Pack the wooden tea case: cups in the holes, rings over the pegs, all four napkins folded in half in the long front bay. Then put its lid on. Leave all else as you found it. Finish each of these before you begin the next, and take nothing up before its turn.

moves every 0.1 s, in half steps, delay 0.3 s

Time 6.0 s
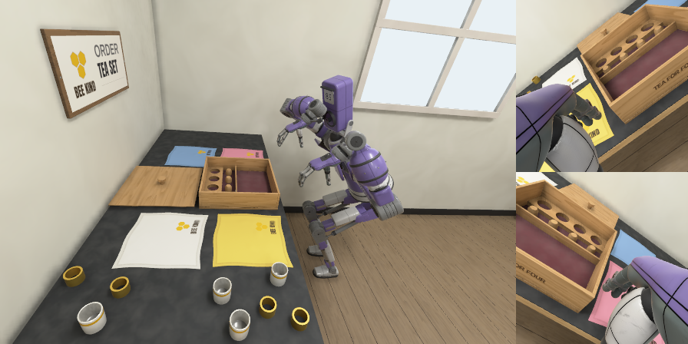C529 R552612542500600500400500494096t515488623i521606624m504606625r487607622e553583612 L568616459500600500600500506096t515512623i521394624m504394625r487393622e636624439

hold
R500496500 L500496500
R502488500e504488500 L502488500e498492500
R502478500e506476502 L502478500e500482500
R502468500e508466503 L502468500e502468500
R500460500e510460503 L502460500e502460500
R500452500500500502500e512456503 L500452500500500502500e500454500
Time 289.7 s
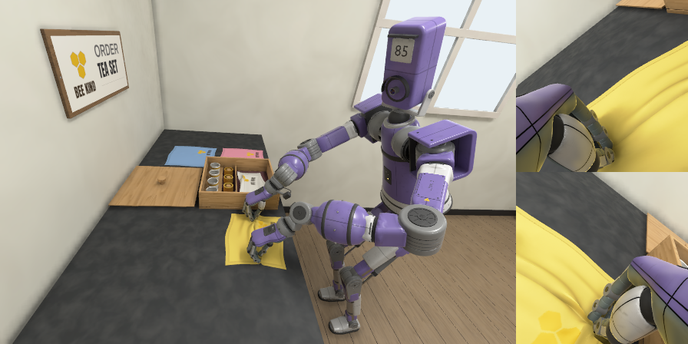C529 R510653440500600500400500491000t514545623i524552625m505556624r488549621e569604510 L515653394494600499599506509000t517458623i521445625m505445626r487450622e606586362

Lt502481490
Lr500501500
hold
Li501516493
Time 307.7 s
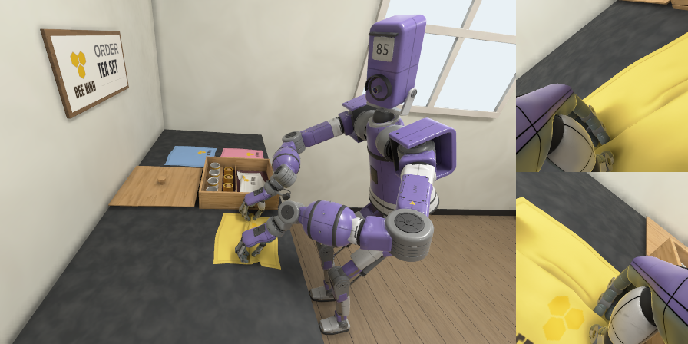C529 R508653440498600500400498491013t516537622i521562624m504567625r487563622e551600516 L509653394499600500600501509012t516463622i521439624m504431624r487435622e597587357

Rt499482501 Lt500504501m500502500
R500500500500500500500t499484501m500504500 L500500500500500500500t500503501m500502500r500501500
Rt499485501m500502500
Ri500499500m500499500
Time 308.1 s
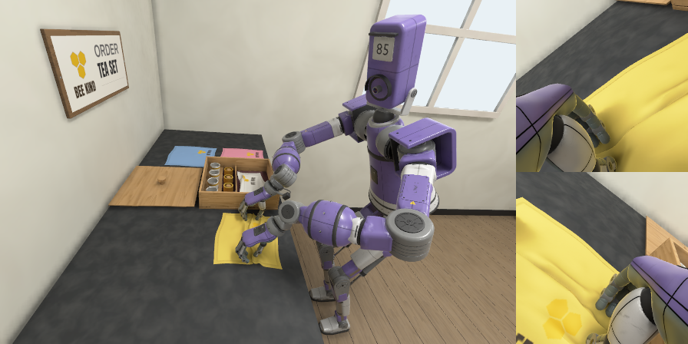C529 R508653440498600500400498491033t516526624i521574625m504573625r487573622e551600516 L509653394498600500600502509018t515467623i521436625m504432625r487438622e597587357

Rt500496500i500498500m500497500 L500502500m500501500
Rt500499500i500497500m500497500
Rt500502500 Lt500508500i500495500m500497500r500491500
Rt500504500 Lt500514500i500492500m500493500r500488500
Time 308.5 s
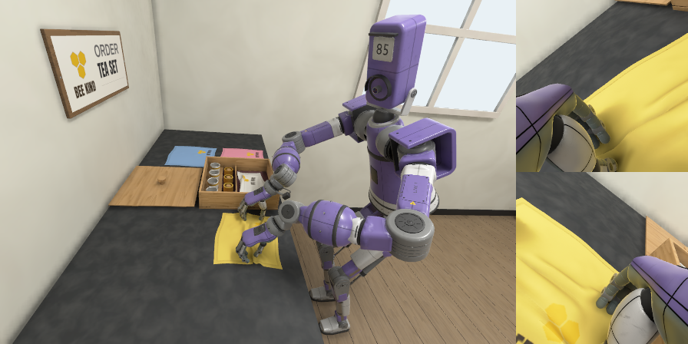C529 R508653440498600500400498491049t515512625i521576626m504576625r487574622e551600516 L509653394498600500600502509019t515469624i521435625m504433625r487439622e597587357

Rt500505500 Lt499515500r500491500
Rt500507500 Lt499513500r500494500
Rt500508500 Lt499509501i500498501
Rt500508500
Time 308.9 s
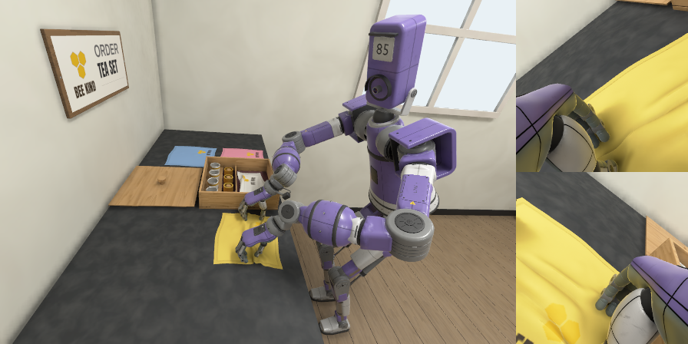C529 R508653440499600500400499491046t515512625i521573626m504574625r487574622e551600516 L509653394498600500600502509027t515473624i521431625m504431625r487432622e597587357

Rt501508500 Lt500503501
Rt501508499
Lt501501500
Rt501506499 Lt501500500
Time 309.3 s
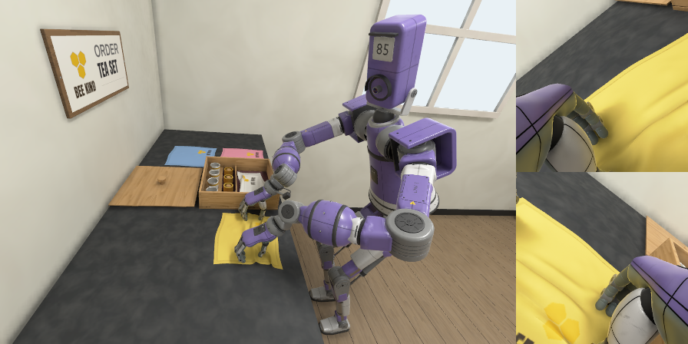C529 R509653440499600500400499491042t514516625i521573626m504573625r487574622e551600516 L509653394498600500600502509042t515484624i521427626m504427625r487426622e597587357

hold
Lt501499500
Lt501498500
hold
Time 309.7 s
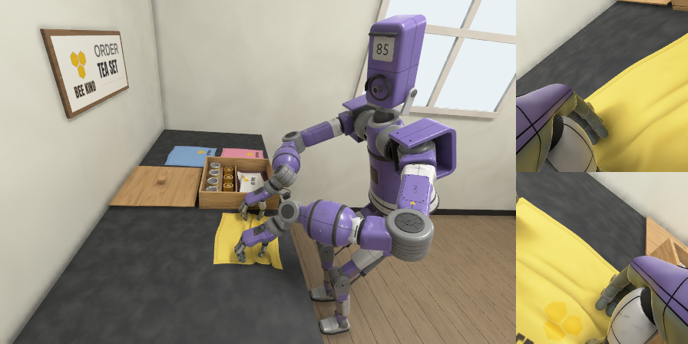C529 R508653440498600500400498491035t515523624i521573626m504573625r487574622e551600516 L509653394499600500600502509040t515483624i521427625m504427625r487426622e597587357

Rt500501500 Lt501497500i501501499
Lt501496500
Rt499500500
R498504500t500499500 L500504500t501496500
R500506500 L498506500500500500500t501495500
R500506500
Rt500499500 Lt501495500
Rt500498500 Lt501494500
hold
Lt501493500
Rt500498501 Lt502493500
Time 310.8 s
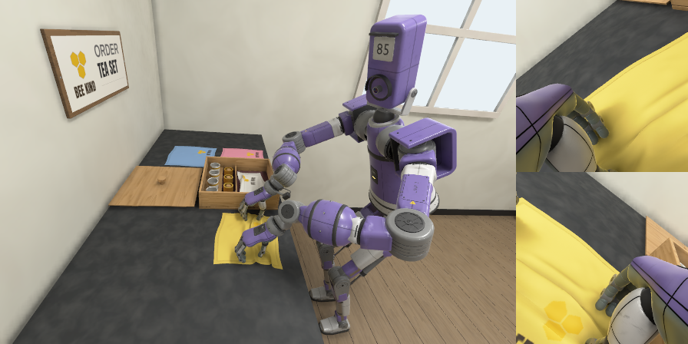C529 R508653440498600500400498491036t515522624i521573626m504573625r487574622e551600516 L509653394499600500600501509039t514481625i522427625m504427625r487426622e596587357

R500506500
Rt500497501i500501500 L498508498500500500500t502493499
R500508500500500498500 L498508498500500498500t502492499
hold
Rt500496501 Lt501492498
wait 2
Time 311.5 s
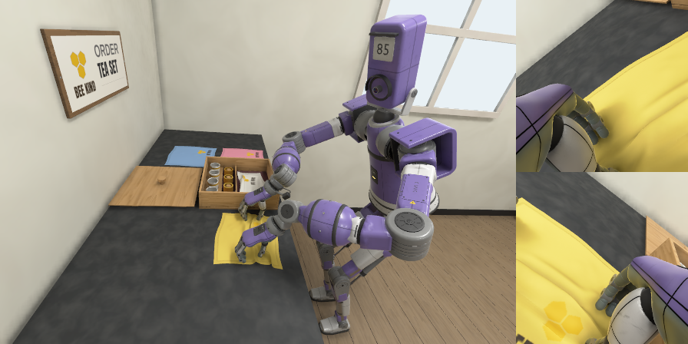C529 R508653440499600500400499491036t515522624i521573626m504573625r487574622e551600516 L509653394501600500600499509038t515481625i522427625m504427625r487426622e596586357

Rt500495500 Lt500501500i499499501m500499501
R500510500502500498500 L500508500t499505501i499498501
Lt499506501
R502508500 Li500497501m500498501
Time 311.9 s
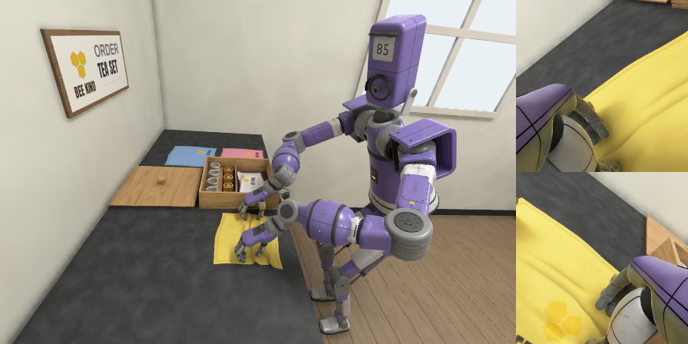C529 R508653440499600499400499491036t515522625i521573626m504573625r487574622e551600516 L509653394500600500600500509030t516473623i522429624m504428624r487426622e596587358

Lt499504501i500496501
L500508498t499505501
Rt500500501i500497500m500497500r500497500 Lt499500501i500501501m500502501r500503500
Rt500507500i500491500m500492500r500491500 Lt500493500i500507500m500508500r500509500
R502508500500500500500t500511500i500488500m500488500r500488500 L500508498500500500500t500489500i500512500m500512500r500512500
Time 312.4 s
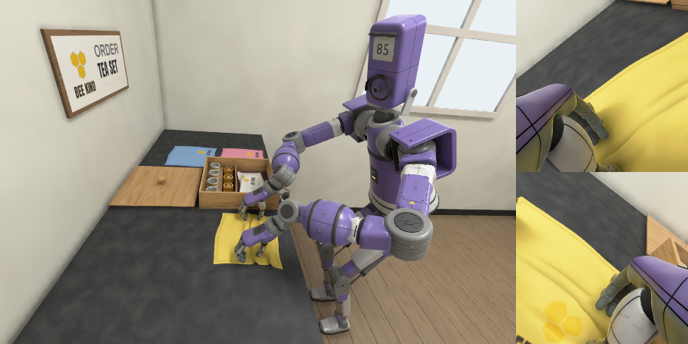C529 R508653440500600500400500491038t515520624i521573625m504573625r487574622e551600516 L509653394500600500600501509033t515477624i521429625m504428625r487426622e596587358

Rt500513500i500486500m500488500r500487500 Lt500487500i500513500m500513500r500513500
Rt500512500i500499499m500494500r500494500 Lt500495499i500504499m500500499r500506500
Rt500504500m500494500r500495500 Lt501487497i500507498m500502499r500506500
Rt500505500 Lt501480494i500511496m500504498r500506500
Rt501504498i500491499m500498499r500496500 L500510498t501479494
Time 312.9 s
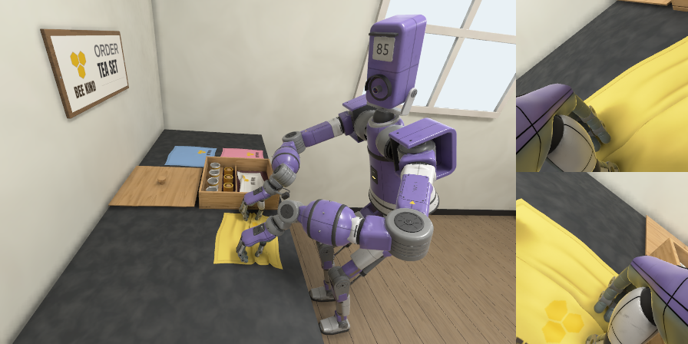C529 R508653440499600500400499491018t515531625i521566627m504562626r487561622e551600516 L509653394499600500600501509018t515472626i521438627m504440626r487440622e596587357

R500510502500500500500t502509497i500487498m500498498 Lt501487496
Rt502513495i500485497m500497498r500497500 L502508500500500500500
hold
R498506500500500502500i500496499 L500508500500500500500
